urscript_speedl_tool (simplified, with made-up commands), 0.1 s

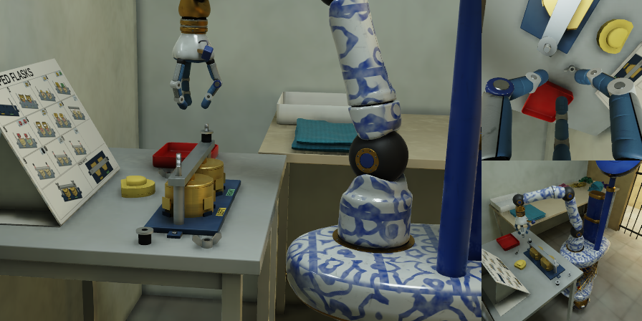R -104 233 1502, -3 100 1, -99 -3 13, 39, tips 0 -28 147, 24 13 147, -24 14 147. Base. Camera 420, 0 24 97, 100 -2 0

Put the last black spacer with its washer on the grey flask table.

speedl(in_tool([0.069, -0.116, 0.068, -0.04, 0.02, -0.04]), a=5)
rq_move(183)
set_thumb([0.000, 0.000, 0.000])
set_index([0.000, 0.000, 0.000])
set_middle([0.000, 0.000, 0.000])
set_base([0.000, 0.000, 0.00])
